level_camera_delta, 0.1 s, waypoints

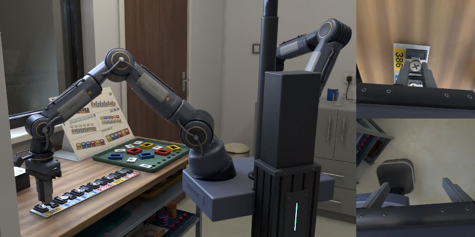R 433 300 1625, 0 100 0, 94 0 34, 110. L -404 481 1033, 0 100 0, -83 0 56, 23. Base. Camera 523, 0 22 98, 100 0 0

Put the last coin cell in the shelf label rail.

R501500500500500500500 L500511500500500500492 B501499499
